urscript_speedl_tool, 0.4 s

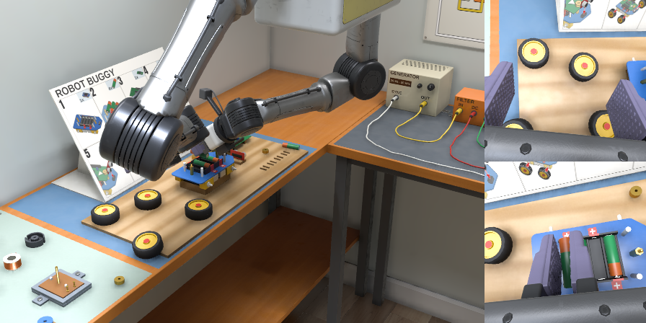R -113 702 1514, -65 62 44, 56 1 83, 13. L -211 634 1320, -55 61 57, 72 0 69, 94. Base. Camera 1672, 0 44 90, 100 1 0

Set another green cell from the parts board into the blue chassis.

speedl(in_tool([0.000, -0.008, 0.009, 0.01, 0.00, -0.01]), a=5) # right
rq_move(255) # right
speedl(in_tool([0.000, 0.000, 0.000, 0.00, 0.00, 0.00]), a=5) # left
rq_move(0) # left
set_base([0.000, 0.000, 0.000])
